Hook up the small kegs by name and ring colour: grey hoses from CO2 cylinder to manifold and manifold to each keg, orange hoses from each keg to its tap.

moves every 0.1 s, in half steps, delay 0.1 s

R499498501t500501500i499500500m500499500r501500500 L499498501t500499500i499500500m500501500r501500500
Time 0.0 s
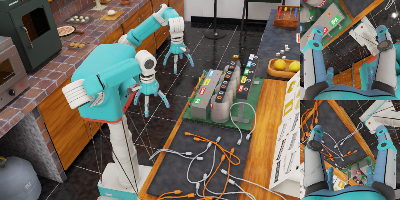C536 R478697507500600500528499596126t500427623i572500623m500572623r428500623e412659482 L513699587499600500472500404126t500573623i573500623m500427623r427500623e500658658

R499490513496490496500t500509500i491500500m500491500r509500500 L508490518494498498500t500491500i491500500m500509500r509500500
R503478530490474494500t500512500i488500500m500488500r512500500 L521478545485494492500t500488500i488500500m500512500r512500500
R506466548482460490500t500511500i489500500m500489500r511500500 L534468570477490490500t500489500i489500500m500511500r511500500
R506462556478452489500t500508499i490500499m500490499r510500499 L542462585471488488500t500492500i489500500m500511500r511500500
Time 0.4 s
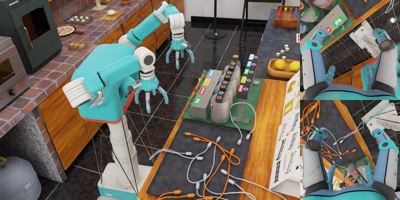C536 R479695511504600495515504599112t500437624i563500624m500563624r437500624e413658484 L516696593503600493475494403113t500563623i563500624m500437624r437500624e501657665

R505462558477448490500t500506500i490500500m500490500r510500500 L545462588471486488500t500494500i489500500m500511500r511500500
R504462559477448490500t500505500i489500500m500489500r511500500 L543460587470486489500t500495500i489500500m500511500r511500500
R504462559475450492500t500505500i488500500m500488500r512500500 L545460588470486489500t500495500i489500500m500511500r511500500e480512616
R502464561475450492500t500507500i489500500m500489500r511500500 L545462591470488489500t500494500i490500500m500510500r510500500
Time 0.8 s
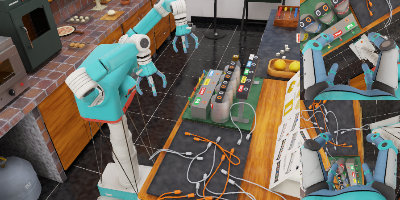C536 R481686525518596480473525593090t500446623i549500623m500549623r451500623e417650491 L528687614515594468485470406090t500554624i549500623m500451623r451500623e500659698

R499464561473450492500t500508500i496500500m500496500r504500500e508468536 L544462589468488491500t500492500i496500500m500504500r504500500
R498466562471450493500t500508500i496500500m500496500r504500500e507468541 L545462588468488491500t500491500i496500500m500504500r504500500
R498466562473452495500t500501500i499500500m500499500r501500500e510470541 L545462588468488491500t500495500i499500500m500501500r501500500
R498466562473452495500t500508499i481500496m500481496r519500496 L545462588468490493500t500492499i481500496m500519496r519500496
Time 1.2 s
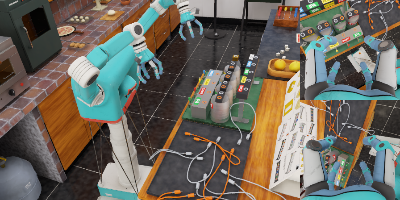C536 R482678538533589469444545569076t500454623i543500623m500543623r457500623e419643500 L539679633525582448490449415076t500545624i544500624m500456624r456500624e493665719

R497468564470452495500t500503500i499500500m500499500r501500500 L545462585468490493500t500498500i498500500m500502500r502500500
R495470563469452496500t500513498i485500497m500485497r515500497 L543464584468490493500t500487498i484500497m500516497r516500497
R494470564469454496500t500501500i508500501m500508501r492500501 L537468576473492495500t500501500i507500501m500493501r493500501
R491470564467454495500 L532472563477494496500t500502500
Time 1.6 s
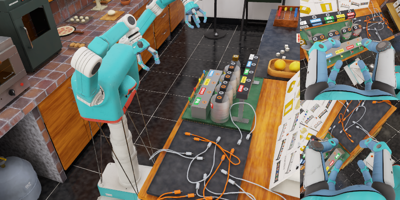C536 R481672552548580464426559533056t500463622i532500622m500532622r468500622e422638509 L549671651532566432493430428056t500537623i532500622m500468622r468500622e486672731

R490474563466454496500 L521482540483496498500m500490501
R491474561464456498500 L507490517t500502500
R491476556467462498500e497482543 L500496503
R490482547473468497500
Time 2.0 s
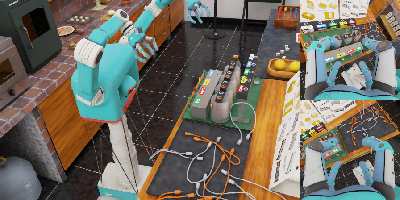C536 R480666566562569462424564491069t500459623i542500623m500542623r458500623e422634518 L552668656534561428494425434070t500542623i541500623m500459623r459500623e485674733

R493488532483478498500 Li501500500r499500500
R497494513
hold
R500498500500500500500
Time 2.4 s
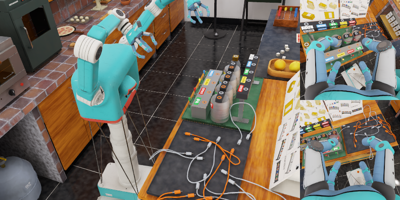C536 R479665570566565463426563478070t500459623i542500623m500542623r458500623e422633521 L552668656534561428494425434071t500542623i541500623m500458623r459500623e485674733

hold
hold
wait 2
R497496500 L497496500
L497494500
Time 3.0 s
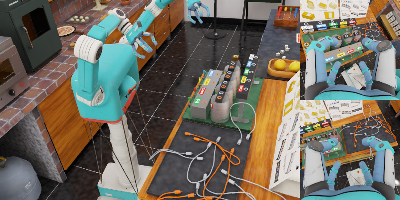C536 R479665570566565463426563478070t500459623i542500623m500542623r458500623e422633521 L552668656534561428494425434071t500542623i542500623m500458623r458500623e485674733

R497496500
hold
hold
R507514501506504500500t500505500i495500500m500495500r505500500 L496514499496490510500t500495500i495500500m500505500r505500500
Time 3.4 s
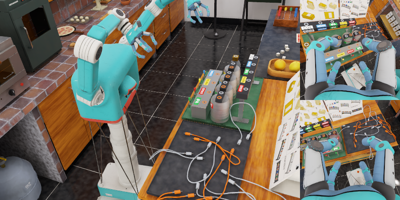C536 R479664570566565463426563478070t500459623i542500623m500542623r458500623e422633521 L551668656534561428494425434071t500542623i542500623m500458623r458500623e485674733

R517534502514506499500t500512500i488500500m500488500r512500500 L493530499491480522500t500488500i488500500m500512500r512500500
R529550504520506499500t500512500i488500500m500488500r512500500 L492540501486474531500t500488500i488500500m500512500r512500500
R534560504524508500500t500512500i488500500m500488500r512500500 L490548499484468536500t500488500i488500500m500512500r512500500e481508518
R537568503526512501500t500504499i494500499m500494499r506500499 L489554498484466539500t500496499i493500499m500507499r507500499e480504517
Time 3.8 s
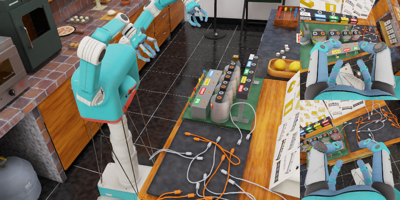C536 R484673571565569468425566489049t500470623i532500623m500532623r468500623e426634520 L550675656534562429518422440050t500531623i532500623m500468623r468500623e483675735

R539572505528512501500t500517493i476500490m500476490r524500490 L487552497484466539500t500483493i476500490m500524490r524500490
R540574506528512501500t500501500i497500500m500497500r503500500 L487554497484464539500t500498500i497500500m500503500r503500500
R541574505527512503500t500513495i482500492m500482492r518500492e538524491 L489556498484462539500t500487495i482500492m500518492r518500492
R540572503529514504500t500494503i508500504m500508504r492500504e538524491 L487554499484464539500t500505503i508500504m500492504r492500504
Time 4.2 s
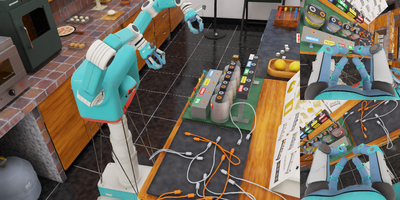C536 R494692572561576478424564512024t500480621i518500620m500518620r482500620e436640517 L547690655534564431559429463025t500520621i517500620m500482620r483500620e478678739

R539572505529514504500 L487552499484464539500
R540572506527514503500t500492504 L487554497484462539500t500507504i511500505r489500505
R541574505526514504500i505500502m500505502r495500502 L487556497484462539500
R540572506527514505500 L487554499484462539500m500498501
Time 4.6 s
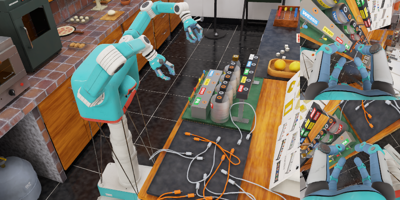C536 R503709573557582488425557534035t500475623i524500623m500524623r476500623e446647515 L545702655534566433585448491035t500524623i524500623m500476622r476500623e476679741

R539572505527514505500 L487552499482462538500
R540572503526514507500e541542493 L489554498482462538500
R540572506525516508500 L489554498485462538500
R540572506525516508500 L489554498485460538500
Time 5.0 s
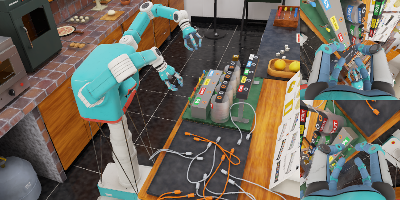C536 R513725575551586499427544552036t500475623i524500623m500524623r476500623e456656514 L542715654533568435594476523036t500524623i524500623m500475623r476500623e475681743

R539570505525514508500 L489552498484460536500
R534562504520514507500 L487550497484464536500
R529554504517512507500 L489546498486466533500
R523542504514510505500 L490538499489472525500
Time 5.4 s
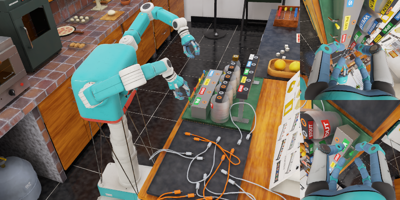C536 R520739576546588507431531565036t500475623i524500623m500524623r476500623e462665513 L540725654533570436588502547036t500524623i524500623m500475623r476500623e475683743

R517530502510508504500 L493526499493480517500
R507514501e506508502 L494512500496490510500
R499502501503500500500
hold
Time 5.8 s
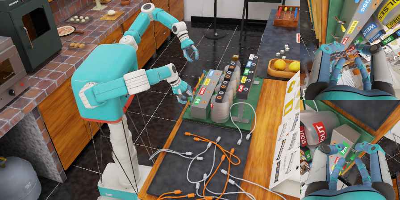C536 R523745576544589511433525570036t500475623i524500623m500524623r476500623e466671512 L539731654532571437581514557036t500524623i524500623m500475623r476500623e476684743

R499496499
R500496500
B500500496
B500500488
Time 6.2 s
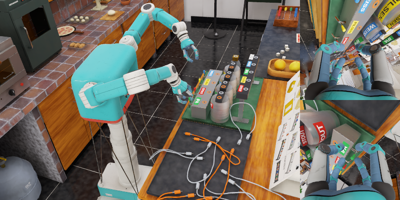C536 R523745576545589511433525570036t500475623i524500623m500524623r476500623e466671512 L540731654532571437581514557036t500524623i524500623m500475623r476500623e476684743

B501500477
R496496499 B501499467
L499496499 B501498460
L500498497 B501497453
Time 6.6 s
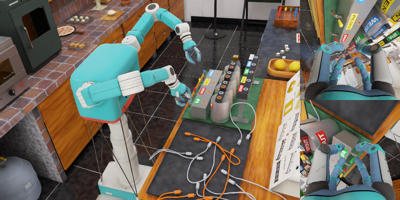C536 R520744567546589507439525575036t500475623i524500623m500524623r476500623e457671509 L543730643527571434586514550036t500524623i524500623m500475623r476500623e488683738

B502496446
L501498499 B502494440
L501498499 B502493436
R499498499 B502491433
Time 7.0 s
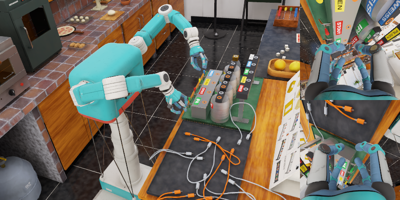C536 R511744550546589499454525585036t500475623i524500623m500524623r476500623e439671503 L548730620514571431593514533036t500524623i524500623m500475623r476500623e511683723

B503488429
L499498499 B503486426
B503484426
R500498500 B503482425
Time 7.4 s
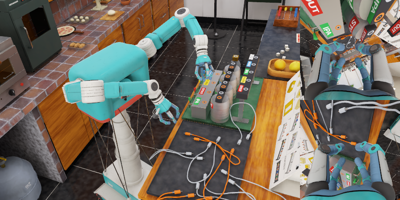C536 R498744532545589490472525593036t500475623i524500623m500524623r476500623e421670501 L548731593500571429598514514036t500524623i524500623m500475623r476500623e531683705

B504479424
B506476424
B507475427
B507473438
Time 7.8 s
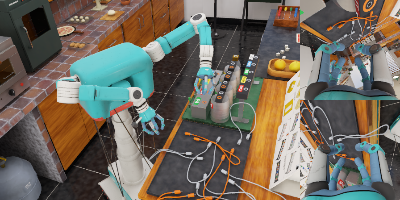C536 R474744512540589477500525597036t500475623i524500623m500524623r476500623e389671506 L540731557480571432598514485036t500524623i524500623m500475623r476500623e557683665

B506470448
B506468454
B505466457
B504464465
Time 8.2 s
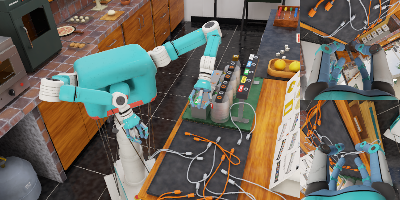C536 R457744502535589470518525595036t500475623i524500623m500524623r476500623e371671512 L529730533467571437593514467036t500524623i524500623m500475623r476500623e567683636

B504463471
B503461477
B502459489
R502498504 L502498504 B501459492
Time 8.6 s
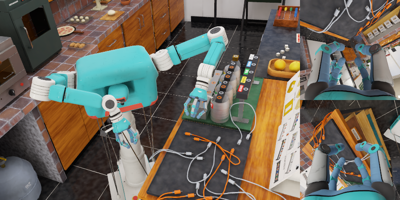C536 R447745497532589467527525593036t500475623i524500623m500524623r476500623e364671516 L523731521461571441590514458036t500524623i524500623m500475623r475500623e570683621

B500458494
hold
hold
hold
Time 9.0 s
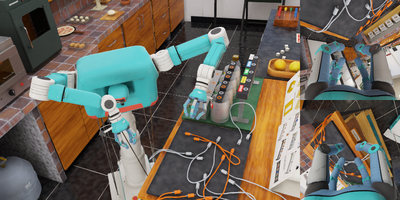C536 R447744497532589467528525593036t500475623i524500623m500524623r476500623e363671516 L523731521461571441589514458036t500524623i524500623m500475623r475500623e570683620

hold
L500496503
hold
hold
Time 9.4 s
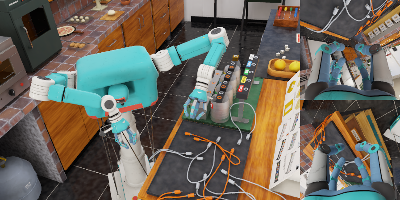C536 R447745497532589467528525593036t500475623i524500623m500524623r476500623e363671516 L523731521461571441589514458036t500524623i524500623m500475623r475500623e570683620

hold
L523506504504506490500 B500500500
L550516507507514480500
L571526510510522471500
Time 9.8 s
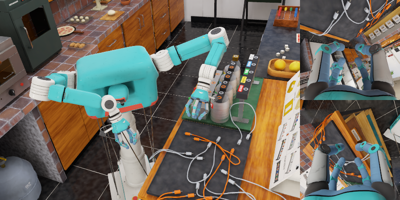C536 R447745497532589467527525593036t500475623i524500623m500524623r476500623e364671516 L527732522463574443589510455036t500524623i524500623m500475623r475500623e570684620

L586530512511528467500
R499496504 L593532513515530465500
L596534510516532466500
L597536508518534468500
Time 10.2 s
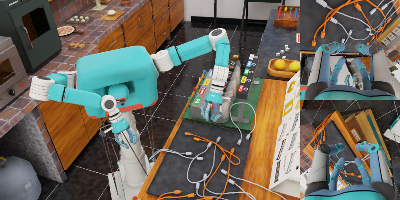C536 R447744497532589466528525593036t500475623i524500623m500524623r476500623e363671516 L546739524472586458578495437036t500524623i525500623m500475623r475500623e570685618

L597536511518536468500
L597536514519536469500
L597534514521536470500e498504460
L597534511521538473500
